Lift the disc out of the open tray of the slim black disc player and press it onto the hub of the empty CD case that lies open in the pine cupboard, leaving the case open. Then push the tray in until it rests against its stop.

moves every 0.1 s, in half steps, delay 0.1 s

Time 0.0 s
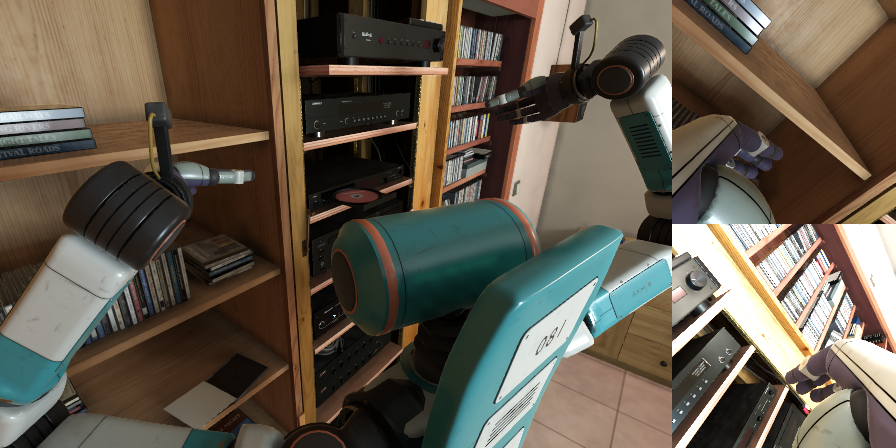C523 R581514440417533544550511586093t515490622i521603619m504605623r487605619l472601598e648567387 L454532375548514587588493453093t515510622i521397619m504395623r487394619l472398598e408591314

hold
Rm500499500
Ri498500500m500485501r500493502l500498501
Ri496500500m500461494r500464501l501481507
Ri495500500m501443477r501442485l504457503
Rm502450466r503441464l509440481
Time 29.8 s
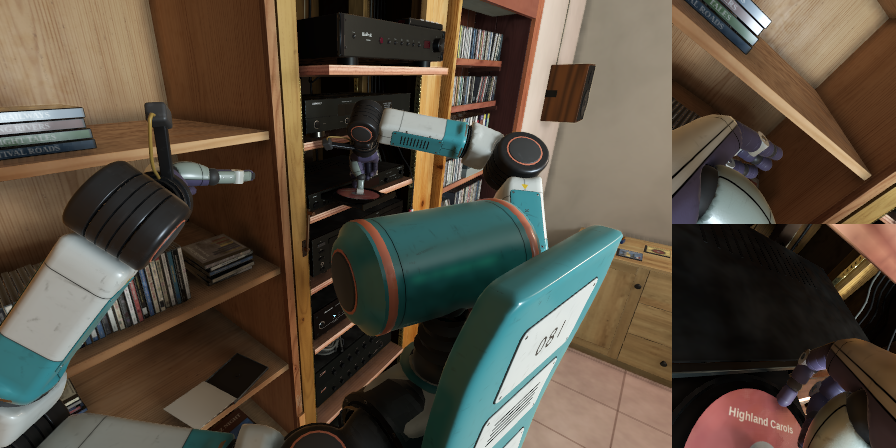C523 R513570476504600504500496600021t516516607i524570612m507536587r492531578l482532570e589542426 L454532375548514587588493453093t515510622i521397619m504395623r487394619l472398598e408591314

R502496500
R502492500
R500488498
R500488498
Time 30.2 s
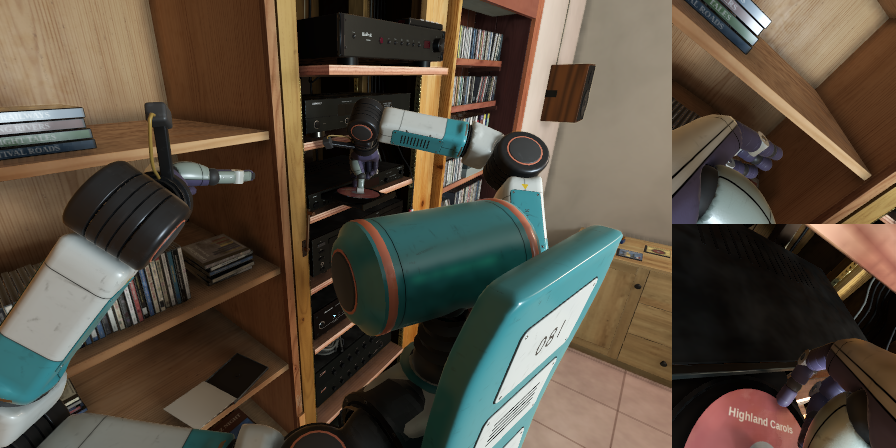C523 R513568476504600504500496600021t516516607i524570612m507536587r492531578l482532570e588541426 L454532375548514587588493453093t515510622i521397619m504395623r487394619l472398598e408591314

hold
R502496500
hold
hold
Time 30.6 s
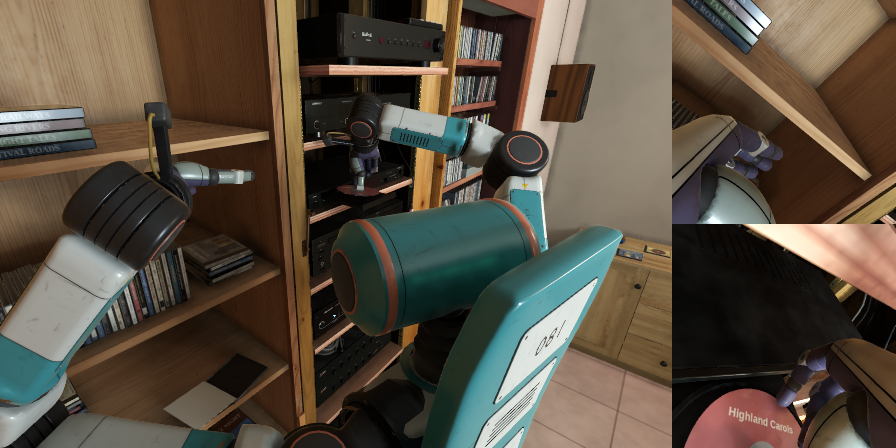C523 R513567476504600504500496600021t516516607i524570612m507536587r492531578l482532570e588541425 L454532375548514587588493453093t515510622i521397619m504395623r487394619l472398598e408591314

R516486485
R533470470
R555464458
R571462451502500498500
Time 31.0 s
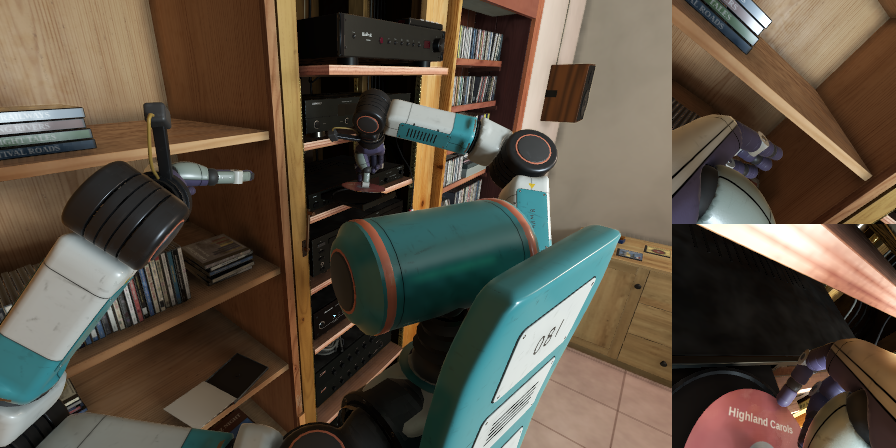C523 R519563471504600504500496600021t516516607i524570612m507536587r492531578l482532570e594540422 L454532375548514587588492453093t515510622i521397619m504395623r487394619l472398598e408591314

R579456454501500496500e559504477
R582448459501500494500e553506476
R583444465e550502471
R581450465499496496500e554496458
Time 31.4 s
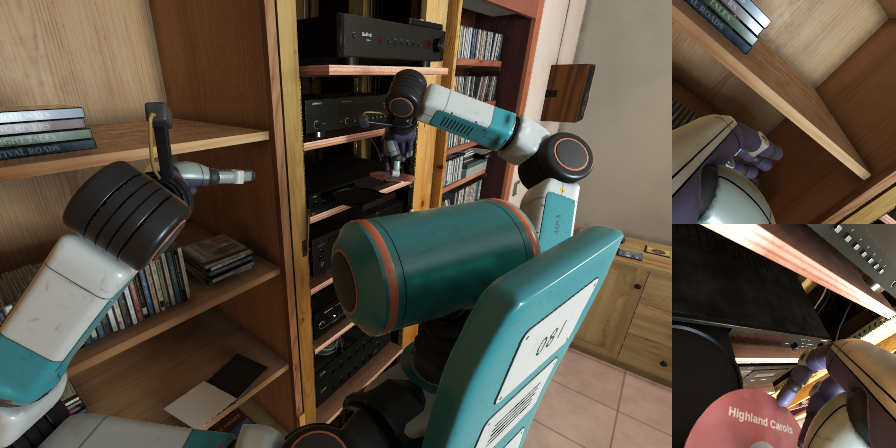C523 R537552462507600506500494600021t516516607i524570612m507536587r492531578l482532570e607541417 L454532375548514587588492453093t515510622i521397619m504395623r487394619l472398598e408591314

R578492468496490503500e572514459
R570540473494484509500e589544472
R548578485492482514500e584570495
R524598498491480516500
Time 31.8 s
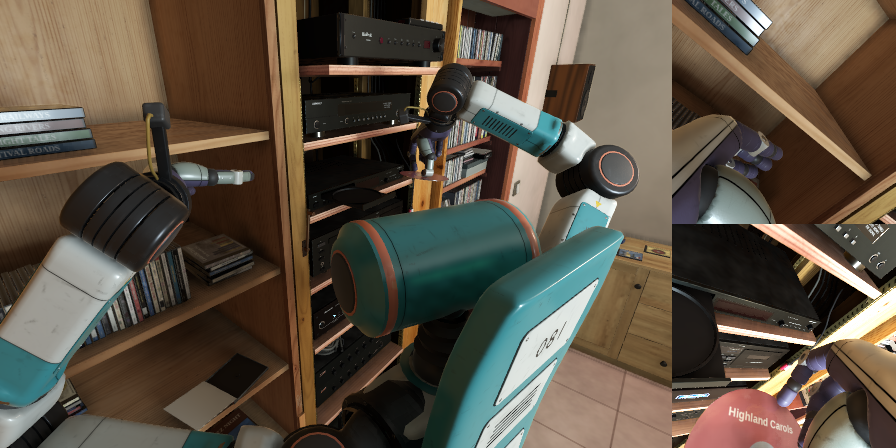C523 R551558456501600503490497599021t516516607i524570612m507536587r492531578l482532570e624549411 L455532375548514587588493453093t515510622i521397619m504395623r487394619l472398598e408591314

R507606503491480516500
R499606504493482516500
R496606503493484516500
R496604503491484516500
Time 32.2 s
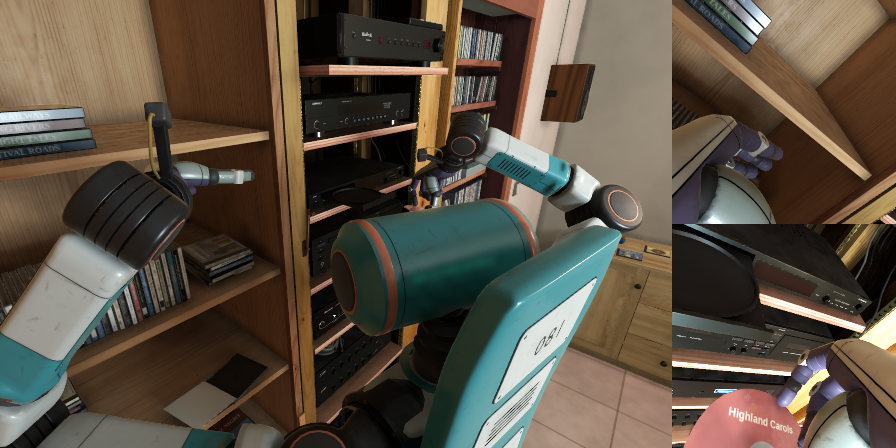C523 R551582457489599496476501597021t516516607i524570612m507536587r492531578l482532570e635572418 L454532375548514587588492453093t515510622i521397619m504395623r487394619l472398598e408591314

R493604505491484516500
R489606508493484516500
R487606506492484514500
R484604503492484514500
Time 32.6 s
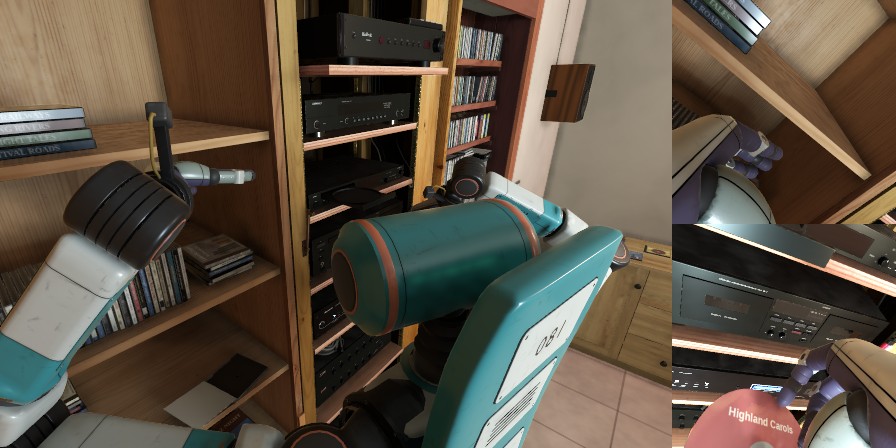C523 R549605458479597488464504593021t516516607i524570612m507536587r492531578l482532570e638598421 L454532375548514587588492453093t515510622i521397619m504395623r487394619l472398598e408591314

R480604500492484514500e503604491
R477604498492486512500e500588486
R473600497494486509500e499570484
R465598496494486509500
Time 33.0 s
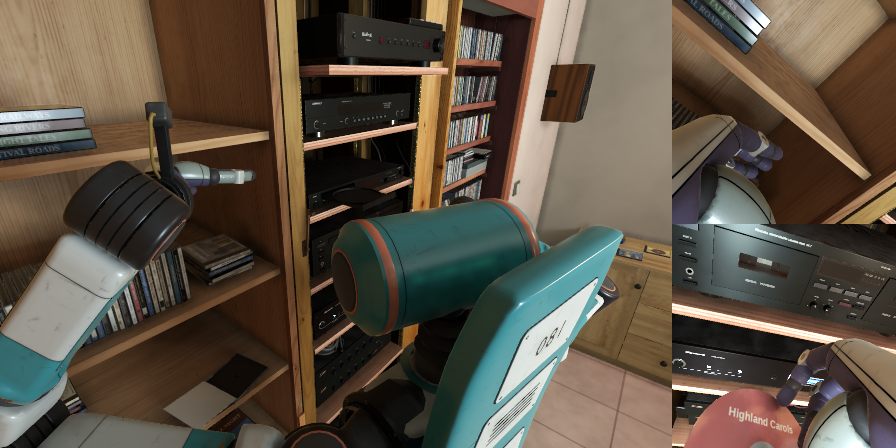C523 R543627457472594479453506588021t516516607i524570612m507536587r492531578l482532570e638618419 L455532375548514587588493453093t515510622i521397619m504395623r487394619l472398598e408591314

R458596491495488507500
R455590488495490505500
R457568485496492501500
R463546488498494498500e492452524
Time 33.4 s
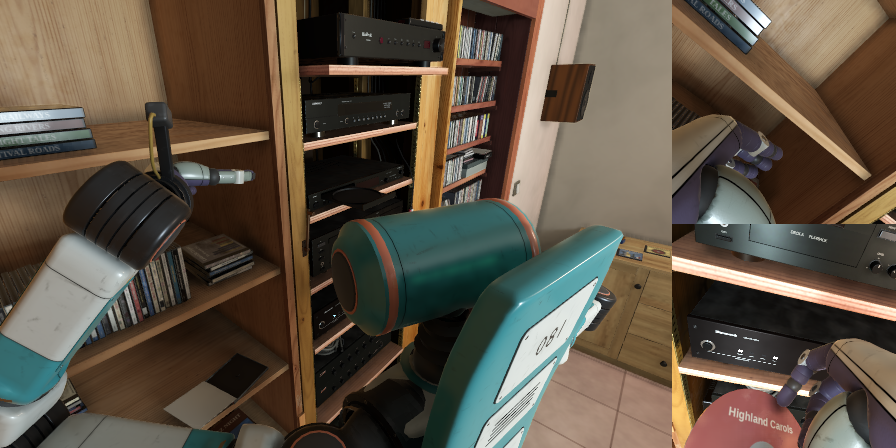C523 R534646455471592473445508583021t516516607i524570612m507536587r492531578l482532570e638618419 L455532375548514587588493453093t515510622i521397619m504395623r487394619l472398598e408591314

R468536489500496498500e477518520
R463536486500498498500e464576516
R443542476499496494500e432602528
R423546467500496490500e407604537
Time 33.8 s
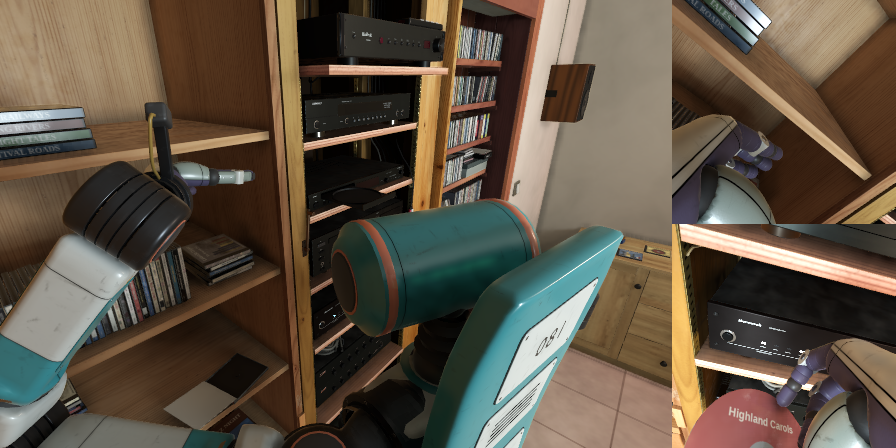C523 R525655451475592471443510582021t516516607i524570612m507536587r492531578l482532570e629629424 L455532375548514587588493453093t515510622i521397619m504395623r487394619l472398598e408591314

R410544459504496487500
R408538451506498487500
R411530447508500488500
R415524442512500490500e388546522
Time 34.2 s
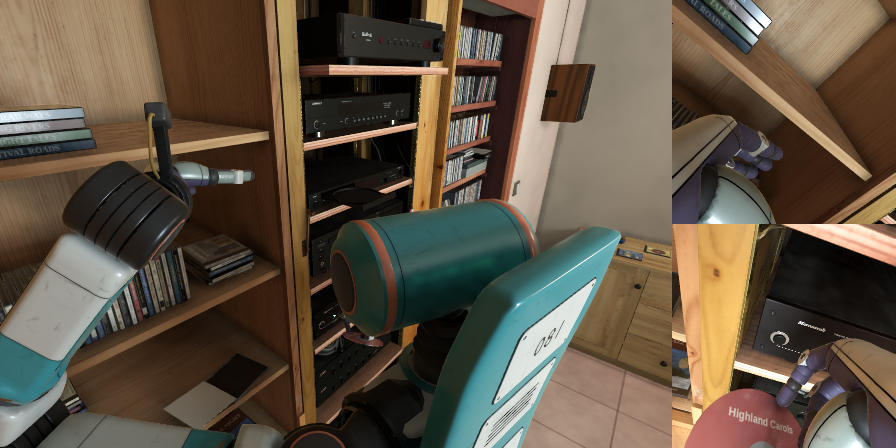C523 R506664441484595474443512581021t516516607i524570612m507536587r492531578l482532570e605647431 L454532375548514587588492453093t515510622i521397619m504395623r487394619l472398598e408591314

R416518436515500491500e387538514
R415514434517502493500e381538505
R416506427522504496500e377534495
R420500425526504497500
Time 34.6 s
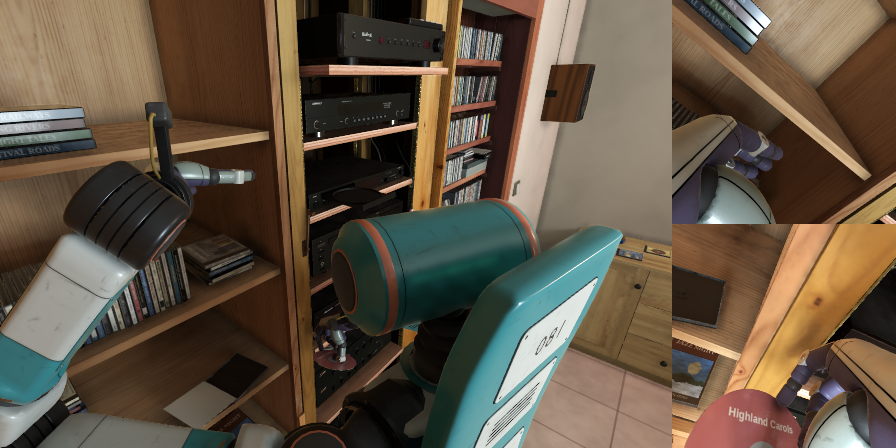C523 R487667427489599487444505583021t516516607i524570612m507536587r492531578l482532570e579655433 L454532375548514587588492453093t515510622i521397619m504395623r487394619l472398598e408591314

R420498427526504495500
R419500431525504494500
R413504444525504492500
R414510462522502488500e386484475
